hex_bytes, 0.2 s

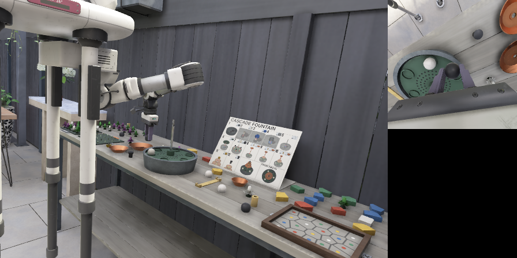R -203 311 1382, 1 100 2, -53 -1 85, 34. Base. Camera 446, 2 17 98, 99 -11 0

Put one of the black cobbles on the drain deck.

8075DE7CC8137F8677FD9800800800
